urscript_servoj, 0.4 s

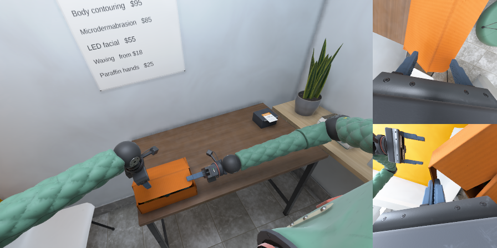R joints 48 38 -90 115 20 10 84, 542 139 165, 9 100 0, 56 -5 -83, 2. L joints 89 71 -105 133 68 -69 -22, 585 314 236, 22 -7 -97, -98 -5 -21, 75. Torso joints 816. Base. Camera 100 245 856, 74 -22 -64, -37 -92 -12
servoj([0.8464, 0.6678, -1.5710, 2.0100, 0.3494, 0.1740, 1.4697]) # right
rq_move(250) # right
servoj([1.5496, 1.2445, -1.8369, 2.3226, 1.1847, -1.2096, -0.3788]) # left
rq_move(82) # left
set_torso([0.816])
set_base([0.000, 0.000, 0.0000])

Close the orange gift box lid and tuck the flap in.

servoj([0.8313, 0.6638, -1.5572, 1.9982, 0.2978, 0.1849, 1.4044]) # right
rq_move(255) # right
servoj([1.5510, 1.1441, -1.8374, 2.3120, 1.1973, -1.2858, -0.4228]) # left
set_base([0.000, 0.000, 0.0001])
